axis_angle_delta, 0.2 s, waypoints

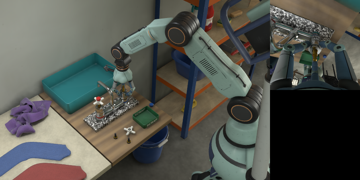R 512 -184 96, 0 1 -100, -69 -72 0, 30, tips 0 -23 146, 19 12 146, -21 11 145. Base. Camera 181 983 1226, 17 -72 -68, -97 -23 0

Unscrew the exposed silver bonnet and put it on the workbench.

position: 0.0 0.0 0.1; rotation: 0.00 0.00 1.00 28.5; gripper: 1.5; thumb: 0.0 1.4 -0.6; index: -1.9 -1.3 -1.1; middle: 1.8 -0.8 -0.9
base: 0.0 0.0 0.0
